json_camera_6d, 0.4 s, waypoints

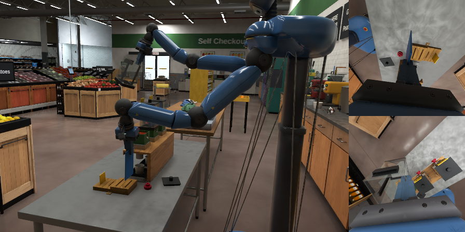R -228 -337 1664, -41 89 21, 66 13 74, 2. L -205 161 1206, 3 89 46, -97 -8 23, 3. Base. Camera 634, 3 -98 -18
{"right": {"position": [-0.228, -0.337, 1.664], "rotation": [-0.625, -0.441, 0.644, 0.665, 0.133, 0.735], "gripper": 0.002}, "left": {"position": [-0.205, 0.161, 1.206], "rotation": [-0.244, 0.453, -0.858, -0.969, -0.084, 0.231], "gripper": 0.003}, "base": [0.000, 0.000, 0.000]}

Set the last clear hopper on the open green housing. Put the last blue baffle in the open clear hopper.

{"right": {"position": [-0.232, -0.217, 1.583], "rotation": [-0.873, -0.239, 0.426, 0.451, -0.061, 0.890], "gripper": 0.000}, "left": {"position": [-0.205, 0.161, 1.206], "rotation": [-0.244, 0.453, -0.857, -0.969, -0.084, 0.231], "gripper": 0.000}, "base": [0.000, 0.000, 0.000]}
